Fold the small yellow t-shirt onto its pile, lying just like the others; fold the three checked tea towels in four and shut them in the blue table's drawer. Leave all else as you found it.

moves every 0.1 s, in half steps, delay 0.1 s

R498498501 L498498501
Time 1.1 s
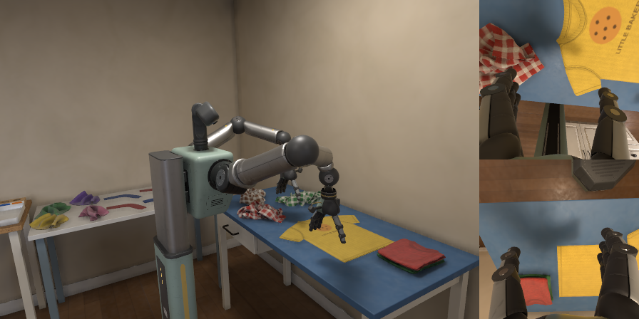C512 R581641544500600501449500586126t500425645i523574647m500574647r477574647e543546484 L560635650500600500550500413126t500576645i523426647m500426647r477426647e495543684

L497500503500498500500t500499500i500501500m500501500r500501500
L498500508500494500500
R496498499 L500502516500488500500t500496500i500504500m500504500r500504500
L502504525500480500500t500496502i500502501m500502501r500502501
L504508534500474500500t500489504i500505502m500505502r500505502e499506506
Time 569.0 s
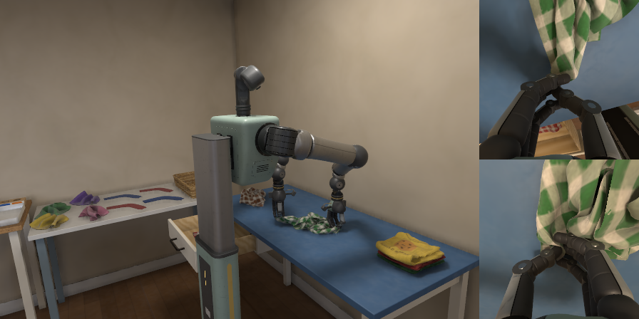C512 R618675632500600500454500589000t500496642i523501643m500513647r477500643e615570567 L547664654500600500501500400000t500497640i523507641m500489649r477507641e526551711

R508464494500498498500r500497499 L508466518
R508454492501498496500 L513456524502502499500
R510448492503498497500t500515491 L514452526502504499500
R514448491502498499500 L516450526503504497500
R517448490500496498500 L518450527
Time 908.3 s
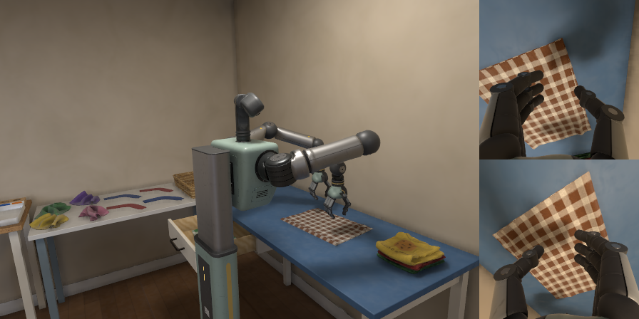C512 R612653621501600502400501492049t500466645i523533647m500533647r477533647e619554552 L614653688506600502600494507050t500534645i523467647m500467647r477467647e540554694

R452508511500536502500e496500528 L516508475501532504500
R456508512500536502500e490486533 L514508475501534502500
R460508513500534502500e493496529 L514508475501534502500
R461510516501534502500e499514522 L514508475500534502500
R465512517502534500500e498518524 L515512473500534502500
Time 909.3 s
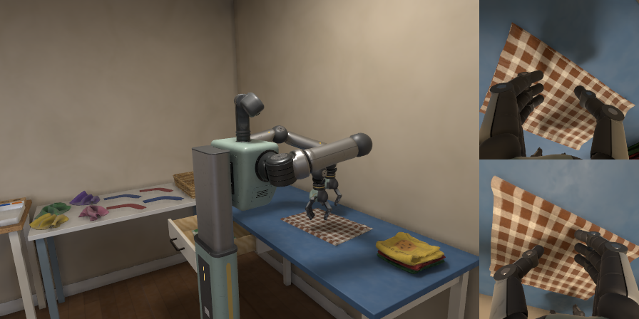C512 R591660629500600502416499554050t500466645i523533647m500533647r477533647e617559566 L623660675501600502584501446050t500534645i523467647m500467647r477467647e552561678

R472516516504536501500 L515514471501534502500e522526458
R473516518504534501500 L515516471501534502500e522532458
R477516517502532500500 L515516471500534502500e521534462
R481516518502530500500 L512516474500532502500e518534457
R484514517502528500500 L509514478502526500500e515530462
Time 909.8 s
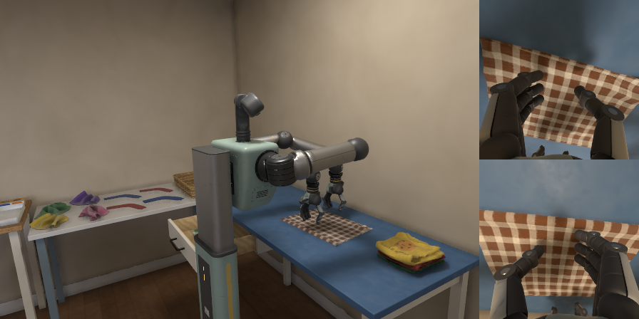C512 R585665634500600504439497579050t500466645i523533647m500533647r477533647e616565571 L628665667499600503560503420050t500534645i523467647m500467647r477467647e557567668

R489510512500520500500 L506508483502518500500e512518468
R493506504500510500500 L500504490500510500500
L499500496500506500500
R498498501500502498500
hold
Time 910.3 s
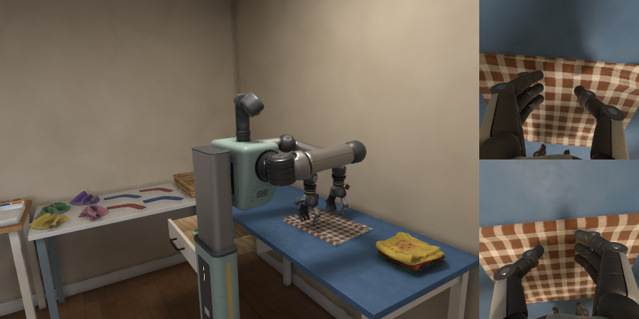C512 R583667636500600504448496585050t500466645i523533647m500533647r477533647e615566574 L629667664499600503552504414050t500534645i523467647m500467647r477467647e558569664

hold
hold
hold
L494498501
R498498501
hold
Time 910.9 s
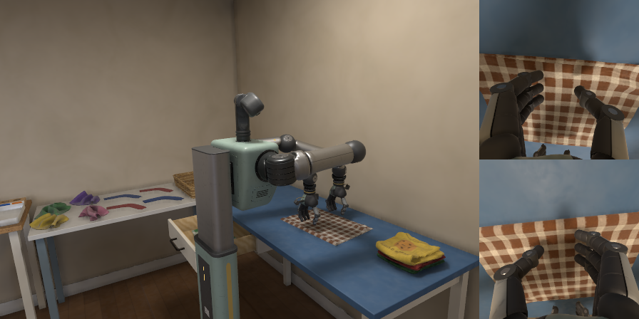C512 R583667636501600504448497585050t500466645i523533647m500533647r477533647e615566574 L629667664499600503552504414050t500534645i523467647m500467647r477467647e558569664

hold
hold
R498504500 L496502499
R498510500 L496508499
R498520500 L496520499
R498528500 L496530501e505542487
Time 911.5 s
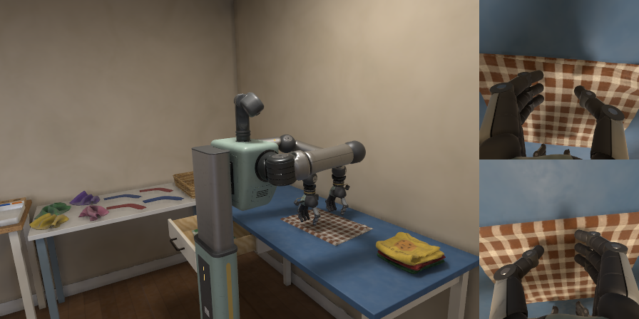C512 R583668636501600504448497585050t500466645i523533647m500533647r477533647e615568574 L629668664499600503552504414050t500534645i523467647m500467647r477467647e558571664

R497534497 L494534501
R499532498 L496532499
R498522500 L496522499
R496514499 L494514499
hold
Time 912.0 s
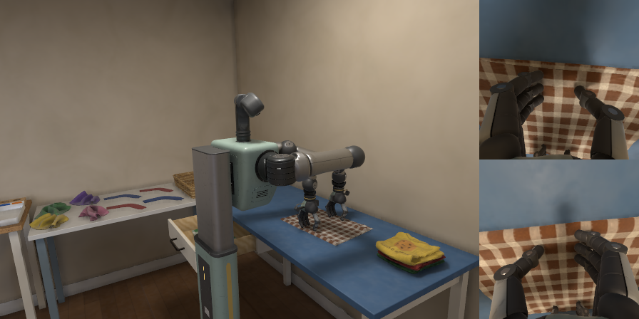C512 R583676636501600504448497585050t500466645i523533647m500533647r477533647e615573575 L629676664499600503552503414049t500534645i523467647m500467647r477467647e559577662

R498504500 Lt500501500
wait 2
Rt500502500i500499500m500499500r500499500 Lt500499500r500501500
Rt500506499i500497499m500497499r500497499 Lt500495500i500502500m500503500r500503500
Rt500510498i500495499m500495499r500495499 Lt500492498i500504499m500505499r500504499
Rt500511498i500494499m500495499r500494499 Lt500490498i500505499m500505499r500505499
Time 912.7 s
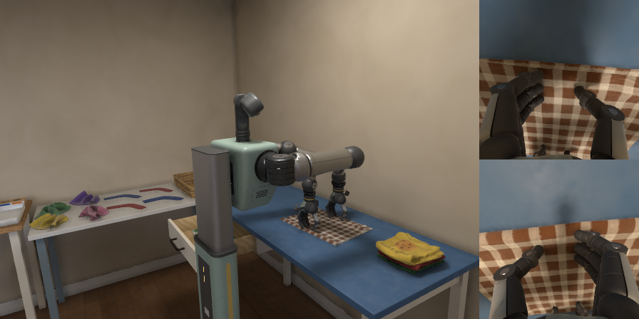C512 R583676636501600504448497585047t500467644i523531646m500531646r477531646e614573575 L629676664499600503552503414047t500533645i523468647m500468647r477469647e559577662

Rt500513497i500492499m500493499r500493499 Lt500487497i500507499m500507499r500507499
L494502501t500491498
Rt500507499i500494500m500495500r500495500 Lt500491498i500507499m500506499r500506499
Rt500502501 Lt500496500i500505500m500504500r500504500
R499502498500500500500t500499502i500498501 Lt500499501i500503500m500502500
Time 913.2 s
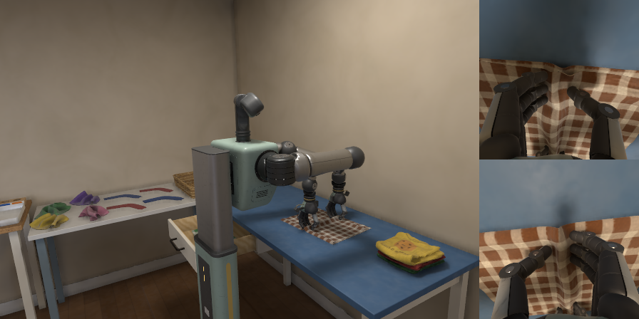C512 R583676637500600505448496585026t500480642i523524645m500524645r477523645e615573575 L629676664499600503552504414026t500520642i523475645m500476645r477476645e559578662

Rt500498502 Lt500502502i500501501r500501501
Rt500496501i500501501m500501501r500502500 Lt500504502i500499501m500499501r500499501
Rt500495502i500501501r500502501 L496502499t500506502
Rt500494502 Lt500506502m500499501
Rt500494502i500501501m500501501 Lt500506503
Rt500497501m500500501r500499500 Lt500504502i500500501m500501501r500501501
Rt500499501 Lt500501501m500501500r500501500
Rt500503499i500499500m500498499r500498499 Lt500497499i500503499m500503499r500503499
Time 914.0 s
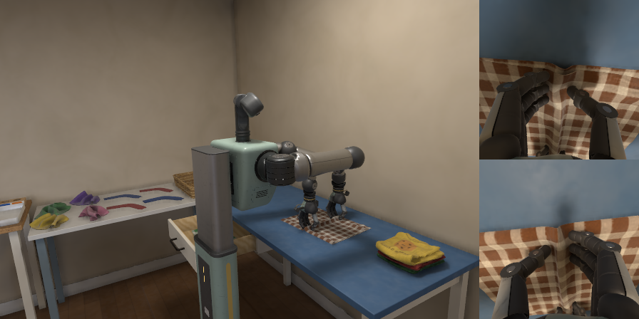C512 R583676637500600505448496585028t500478644i523523646m500523647r477524646e615573575 L629676664499600503552503414027t500522644i523476647m500477647r477477647e559578661

Rt500506499i500497500m500497499r500496499 Lt500495499i500504499m500504499r500504499
Rt500507498m500496499r500496499 Lt500495499
Rt500511497i500494499m500494499r500494499 Lt500492498i500505499m500505499r500505499
Rt500513495i500492498m500493498r500493498 Lt500490497i500506499m500506499r500506499
Rt500512496i500492498m500493498r500493498 Lt500489496i500507498m500507498r500507498
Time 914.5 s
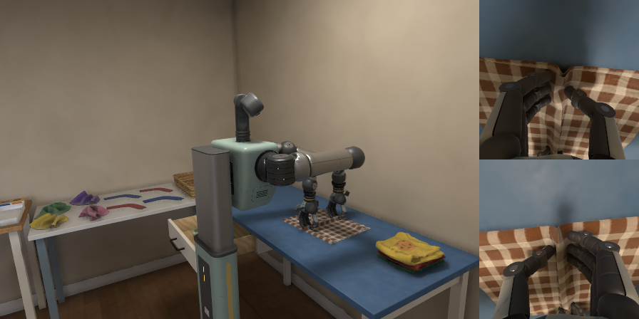C512 R583676637500600505448496585013t500488641i523519645m500518645r477517645e615573575 L629676664499600503552504414015t500515642i523481645m500482645r477482645e559578661

Rt500507498i500494499m500495499r500495499 L494502499t500492498i500505499
R499502498t500501501i500498501m500498501r500498501 Lt500498500i500503500m500503500r500503500
Rt500497502r500500501 Lt500502502i500500501m500501501r500500501
Rt500496503i500501502m500499501r500501502 Lt500504503
Rt500496502 Lt500505502i500499501m500499501r500499501
Rt500496502m500501501r500501501 Lt500504502
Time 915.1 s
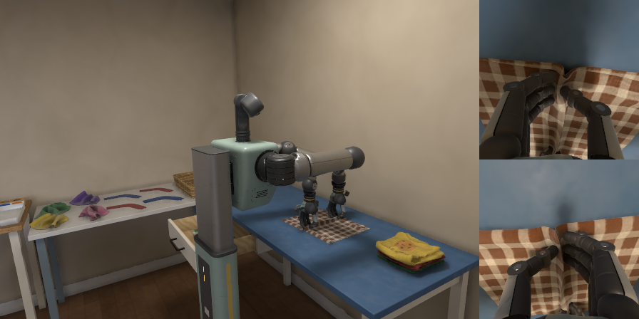C512 R583676637500600505448496585008t500489642i523515645m500515646r477514646e615573575 L629676664499600504552504414008t500511642i523485645m500486645r477486645e559578662

Rt500497502 Lt500504502i500498501r500499501
Rr500501500 Lm500499501
Rt500498501 Li500498501r500498501
Rt500498501 Lt500503501
hold
Rt500497501 Lt500503501m500499501
Rm500500501r500500501 L496504499i500499501m500500501r500499501
Rt500499501i500502501m500501500 Lt500502501i500498501m500499501
R500506498t500502500i500500501m500499500r500499500 Lt500498500i500501500m500501500r500501500
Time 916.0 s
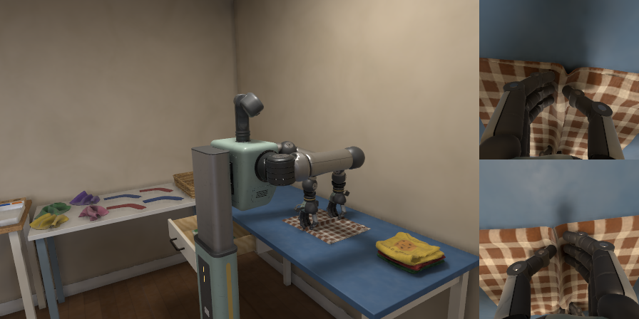C512 R583676637500600505448496585011t500487644i523515645m500515646r477515647e615573575 L629676664499600504552504414012t500515644i523484646m500485646r477485646e559578661

Rt500504499i500499500m500498499r500498499 Lt500493498i500503499m500503499r500503499
R499506498m500498500 Lm500504499
Rt500504499i500498500m500498500r500498499 Lt500492497i500504499m500505499r500504499
Rt500508497i500496500m500495499r500496499 L494504499t500489495i500506498m500507498r500506498
Rt500513494i500493498m500492498r500493498 Lt500488494i500507498m500508498r500507498
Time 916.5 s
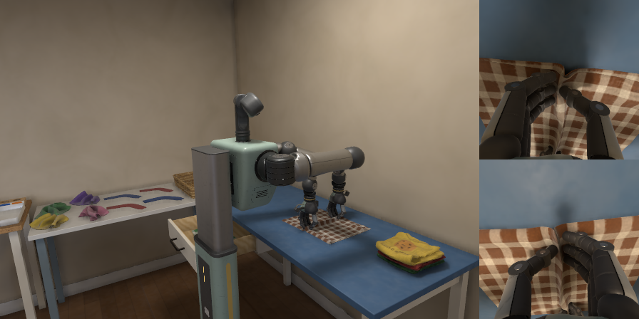C512 R583676637500600505448496585006t500490643i523514645m500514646r477513645e615573575 L629676665499600504552504415003t500509642i523488645m500488645r477488645e559578661

Rt500517491i500490497m500489496r500490496 Lt500484492i500509497m500510497r500509497
Rt500516492m500489496 L497504497r500509497
Rt500515492i500492497m500488496r500492497 Lt500484491i500509497
Rt500515492 Lt500484491m500510496r500509497
R499508498
Ri500493498
Rr500493497
hold
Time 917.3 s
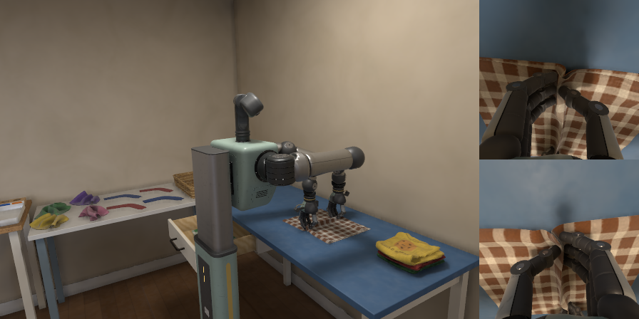C512 R583676637500600505448496585002t500494641i523509644m500514646r477509644e615573575 L629676665499600504552504415001t500508642i523488645m500489645r477490645e559578661

hold
R499504496 L497502497
R499498496 L497496497
R499488498t500515492 L496486499
R499476498m500487495r500492497 L494474499
R497466497t500515492 L494462499
R494460499i500494497m500487495 L492458498
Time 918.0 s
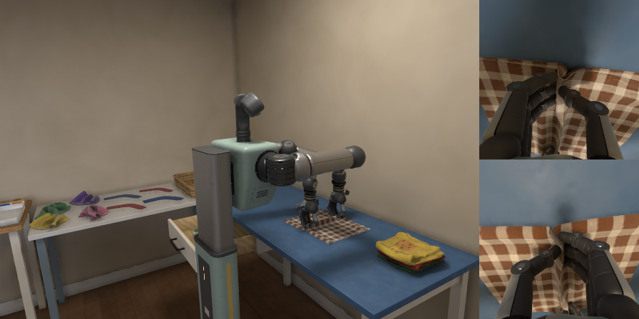C512 R583673636500600505448496585002t500495641i523508644m500514646r477509644e615571574 L629673664499600503552504414001t500507642i523489645m500489645r477490645e558574663

R494460499 L492458498500500502500
R496460499e499468498 L494460499
R498460500 L496460499
R498460500i500494498e497462497 L494460499
R496464499e494456499 L494464501
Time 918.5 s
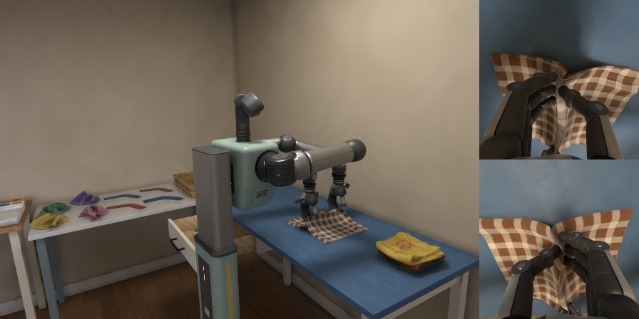C512 R583662636500600505448496585001t500495641i523508644m500514646r477509645e615562573 L629662664498600503552504414001t500507642i523489645m500489645r477490645e558567665

R496468499e494464499 L494470501498500501500
R498478500e496480499 L494478499
R498486500m500486495e501494496 L495486497
Re500500500
hold
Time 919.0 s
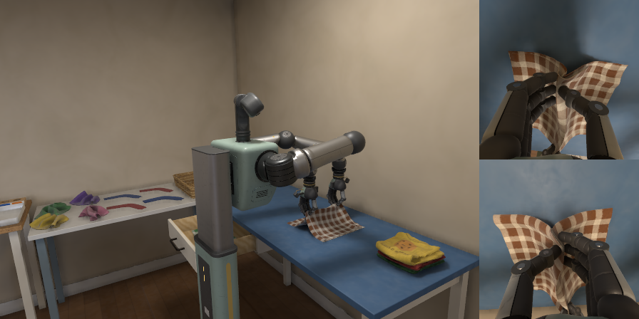C512 R583656636500600505448496585002t500495641i523508644m500514646r477509645e614556573 L628656664497600502552503414001t500507642i523489645m500489645r477490645e557564665

Rr500492497
Rt500516492
R498498500 L496496499
R498490500i500493497 L496490499
R496480499t500516491r500491497 L496480501
R495464497 L494464501
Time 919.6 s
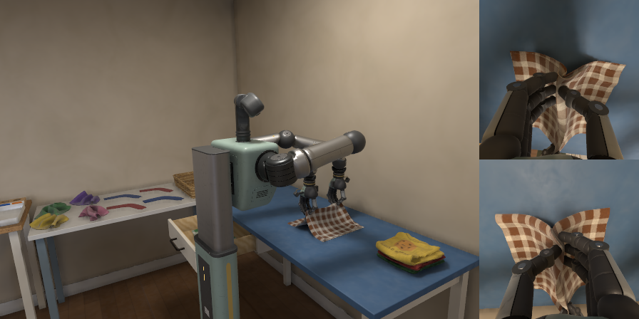C512 R583653636500600504448496585001t500495642i523508645m500514647r477509645e614555572 L629654664497600502552504414001t500507642i523489645m500489645r477490645e557563665

R495450497498500500500m500485494e488456497 L494450499498500500500
R494440499e480434497 L494438499
R494436501499500498500 L494434499496498499500
R496436499 L492436498
R496440499496500499500e483456494 L492442498496500499500e494466492
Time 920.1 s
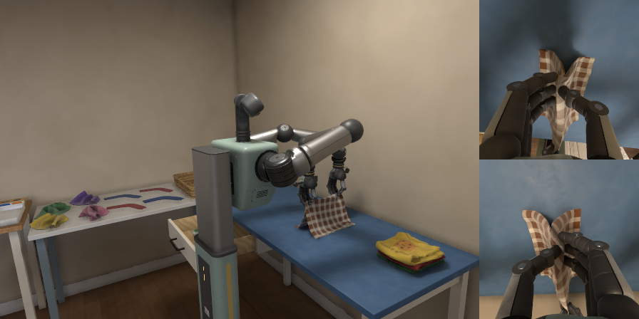C512 R582639635502600503448498585001t500495642i523508645m500514647r477508645e610542570 L628639664498600500552501415001t500507642i523489645m500489645r477490645e555553665

R498446500496496499500e475446494 L492448498498496501500e494468492
R499450498498490500500e479452491 L489450502498490500500e494470492
R502452490498480500500 L484452507498480500500m500511496e489468504
R508454485500470500500 L478454513500470500500e482466514
R513456478500466500500r500491496 L471456520500466500500e478466524
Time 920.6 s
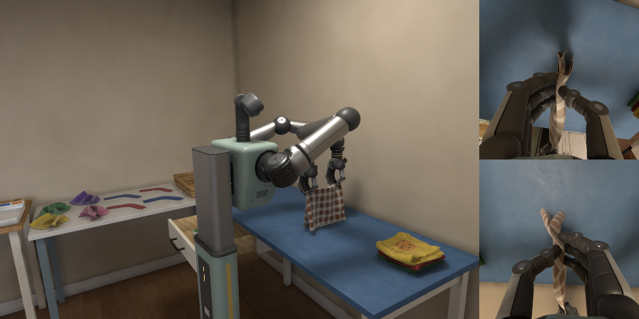C512 R583626634502600502436500577001t500495642i523508644m500514647r477508645e606530566 L626626665498600498564500423001t500507642i523489645m500489646r477490645e551543667

R517460471500466500500 L465460525500466500500t500484492e472464532
R519466470500466500500i500493497 L461464528500466500500i500509497e471468534
R519470472500466500500 L461468528500466500500e471474534
R518476475498466500500 L464478522500466500500r500509497e472480530
R517482479498466500500 L465484517500466500500t500484491r500510496e473482529
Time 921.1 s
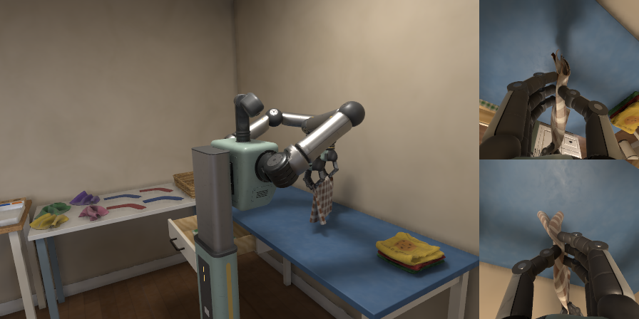C512 R588617626501600503415500553001t500495642i523506644m500514647r477508645e605525554 L617617672499600498585500447001t500507642i523489645m500489646r477490645e542533678

R516488485500468498500 L466488513500468500500e474488531
R513490487500468498500 L467490509498466500500e476494533
R515492487499466498500 L466490506499466498500e472490532
R517492490499466496500 L464492506500466498500e469486528
R516492492501466496500 L463492502500466498500
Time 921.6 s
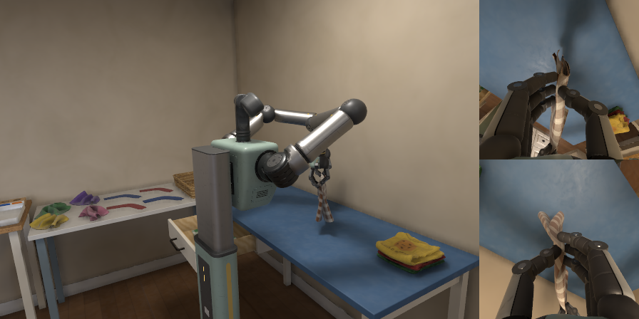C512 R594615623502600503403501524001t500495642i523506644m500514647r477508645e604523549 L608615674501600498597498476001t500507642i523489645m500489646r477491645e533529687

R518492492500466498500 L463492500500466498500
R520494492499466498500 L461492499500466498500e469492526
R522494495499466496500 L461494499500466498500m500512495e466486521
R521494497501468496500 L459496499499466498500e468490521
R523494497500468498500 L458494494499466498500e471498526
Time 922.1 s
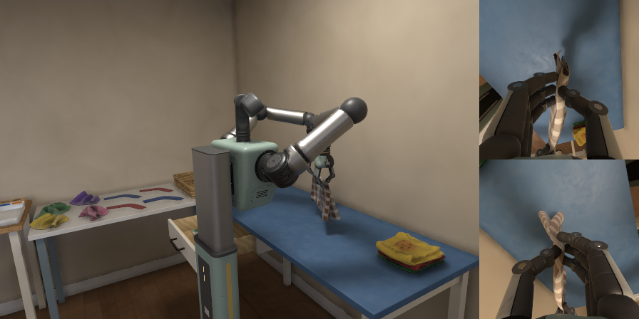C512 R600613622504600504400504493001t500495642i523506644m500514647r477508645e604522546 L598613674504600499600496508001t500507642i523490645m500489646r477491645e523526695

R525496500500466498500 L457494492500466498500
R526496502501466496500 L457496492500466498500
R526496504501466496500 L457498490500466498500e472494516
R524496504499468498500 L458496486500468498500e471484508
R522498503499470498500 L458496486500470500500e476488507
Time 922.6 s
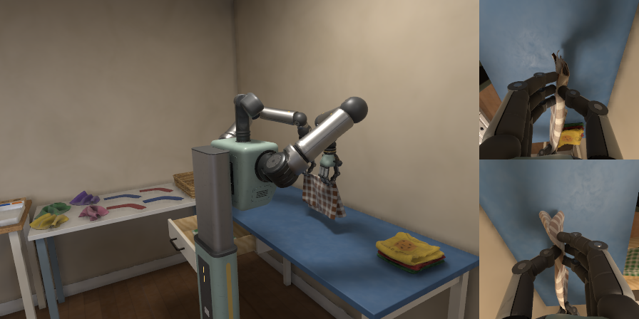C512 R607613623504600505408506462001t500495642i523506644m500514647r477508645e604521546 L587613672507600501592494538001t500507642i523490645m500488646r477491645e515525700

R519498505500474498500e505508505 L464496487498474500500
R514500503500482498500 L476498490498482500500
R508500500500488498500 L485500494500488500500
R502498499 L490500498
hold
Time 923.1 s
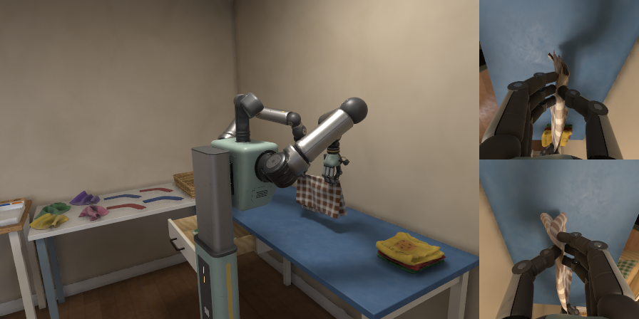C512 R610613624504600506415507448001t500495642i523506644m500514647r477508645e604522546 L582613670507600501585493552001t500507642i523490645m500488646r477491645e511524702

R499498496
L498498501
hold
hold
hold
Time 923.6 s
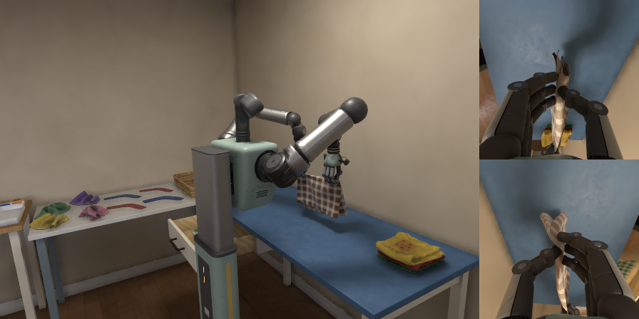C512 R610612624504600506415507448001t500495642i523506644m500514647r477508645e604522546 L582612670507600501585493552001t500507642i523490645m500488646r477491645e511524702

hold
hold
hold
hold
hold
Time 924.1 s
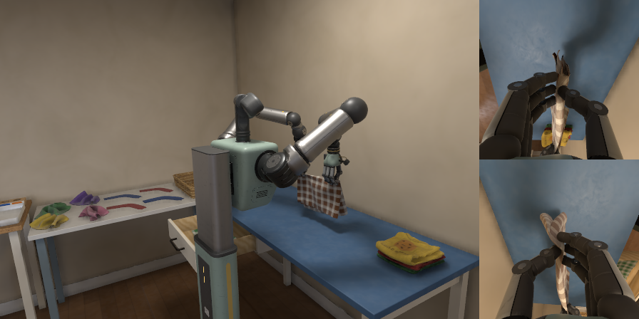C512 R610612624504600506415507448001t500495642i523506644m500514647r477508645e604522546 L582612670507600501585493552001t500507642i523490645m500488646r477491645e511524702

hold
hold
hold
hold
hold
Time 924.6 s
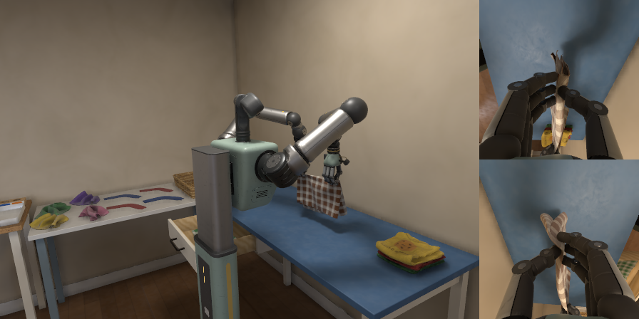C512 R610612624504600506415507448001t500495642i523506644m500514647r477508645e604522546 L582612670507600501585493552001t500507642i523490645m500488646r477491645e511524702

hold
hold
hold
B495500500
B486500500
R495498495 B475500500
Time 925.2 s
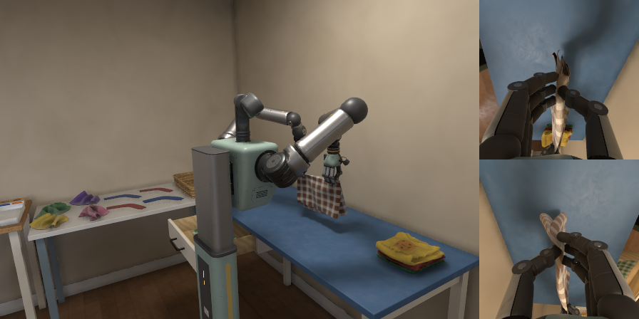C512 R609613623504600506415507448001t500495642i523506644m500514647r477508645e602522545 L581613669507600501585494552001t500507642i523490645m500488646r477491645e509524701

B465501500
B455501499
B447501499
B441500499
B437500500
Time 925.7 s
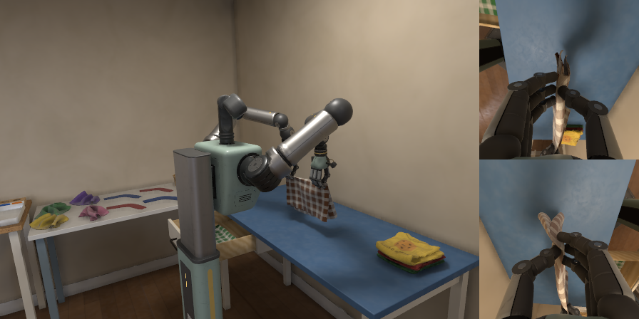C512 R587612610504600506415507448001t500495642i523506644m500514647r477508645e580522532 L558612656507600501585493552001t500507642i523490645m500488646r477491645e488524688

B434500500
B432501499
B433501499
B435501499
B440501500
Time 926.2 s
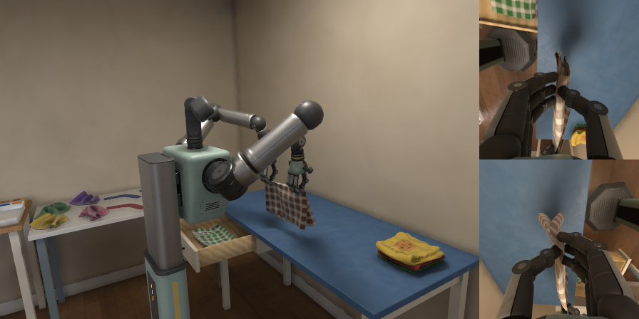C512 R556612591505600507415507448001t500495642i523506644m500514647r477508645e549522514 L527612637507600501586493551001t500507642i523490645m500488646r477491645e457524670

B446501500
B453500500
B461500499
B471500499
B482500500
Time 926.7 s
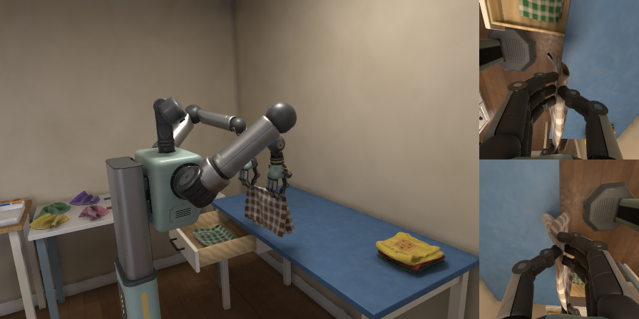C512 R535612579505600507415507448001t500495642i523506644m500514647r477508645e529522502 L507612625507600501586493551001t500507642i523490645m500488646r477491645e437524658

B492501500
B498505500
B498512499
B496522498
B493532496
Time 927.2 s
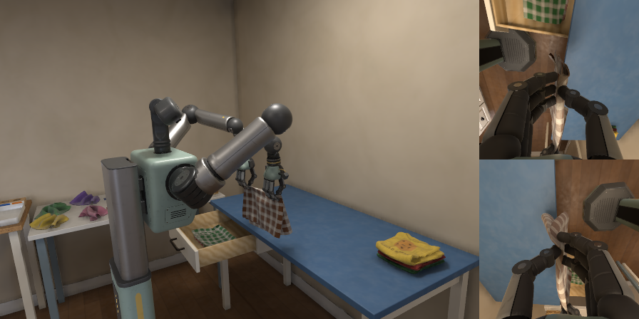C512 R532613581504600507414507449001t500495642i523506644m500514647r477508645e523522504 L504613627506600501586494551001t500507642i523490645m500488646r477491645e432524660

B490541496
B488549495
B488555494
B487560494
B487562494
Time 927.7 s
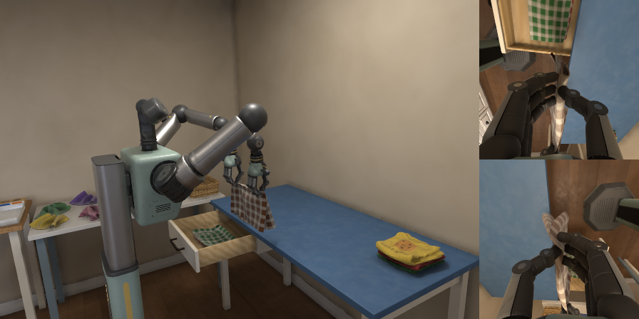C512 R512612599505600506414507450001t500495642i523506644m500514647r477508645e504522522 L485612646507600501587493549001t500507642i523490645m500488646r477491645e416524680

B486565493
B485568493
B485567493
B486565494
B487562494
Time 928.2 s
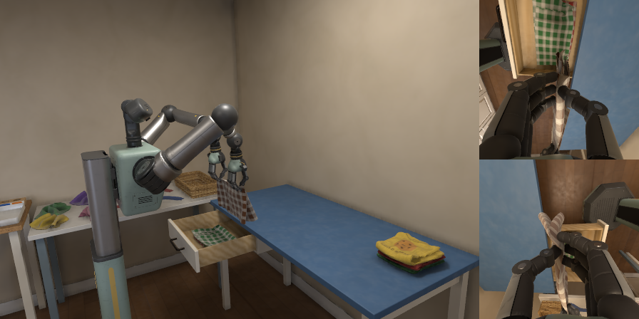C512 R489612624505600506412507452001t500495642i523506644m500514647r477508645e479522546 L463612671507600501588493547001t500507642i523490645m500488646r477491645e395524707

B488557494
B489551495
B490544496
B492535496
B494527497
